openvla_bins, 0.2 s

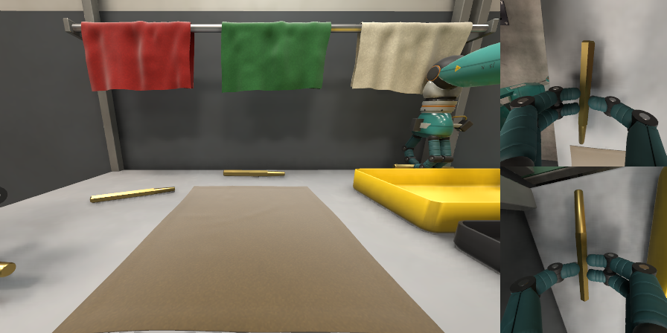R 461 5 487, 0 95 32, -9 32 -94, 8, tips 0 -14 130, 12 12 131, -12 11 131. L -273 82 137, 1 99 16, 0 -16 99, 10, tips 0 15 130, 12 -12 131, -12 -12 131. Base. Head 0 13. Camera 134, 0 -98 -22

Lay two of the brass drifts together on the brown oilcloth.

128 126 127 129 128 128 0 128 128 128 128 128 128 128 128 128 130 127 128 128 128 128 0 128 128 128 128 128 128 128 128 128 128 128 128 128 128
